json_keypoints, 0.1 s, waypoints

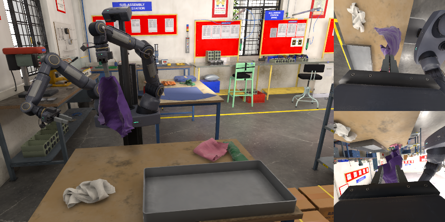R 414 -298 249, 16 94 -31, -98 17 0, 35. L 446 -48 498, 0 9 -100, -100 0 0, 2. Base. Camera 1581 164 665, -95 7 -32, 9 100 -3
{"right": {"points": [394.5, -410.1, 286.0, 441.2, -302.5, 248.8, 386.9, -292.9, 249.1]}, "left": {"points": [445.8, -59.3, 617.6, 434.8, -48.3, 498.1, 456.8, -48.3, 498.1]}, "base": [0.0, 0.0, 0.000]}

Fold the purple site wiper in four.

{"right": {"points": [394.4, -410.8, 285.7, 441.2, -303.1, 248.5, 386.8, -293.6, 248.8]}, "left": {"points": [445.9, -59.3, 617.0, 435.7, -48.0, 497.6, 455.8, -47.9, 497.5]}, "base": [0.0, 0.1, 0.000]}
